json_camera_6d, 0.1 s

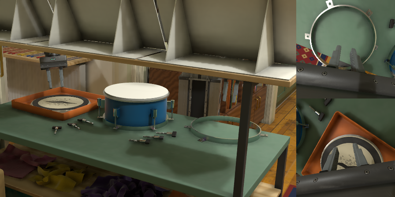R -387 -57 1798, 13 99 -7, -97 12 -21, 36. L 306 1 1609, -12 98 13, -95 -15 26, 24. Base. Camera 1386, 3 -96 -27
{"right": {"position": [-0.387, -0.057, 1.798], "rotation": [0.201, -0.101, -0.974, -0.970, 0.115, -0.212], "gripper": 0.036}, "left": {"position": [0.306, 0.001, 1.609], "rotation": [-0.275, 0.093, -0.957, -0.954, -0.147, 0.260], "gripper": 0.024}, "base": [0.000, 0.000, 0.000]}

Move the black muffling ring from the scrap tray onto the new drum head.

{"right": {"position": [-0.430, -0.049, 1.823], "rotation": [0.225, 0.017, -0.974, -0.971, 0.086, -0.223], "gripper": 0.036}, "left": {"position": [0.348, 0.037, 1.596], "rotation": [-0.363, 0.088, -0.928, -0.925, -0.150, 0.348], "gripper": 0.024}, "base": [0.000, 0.000, 0.000]}
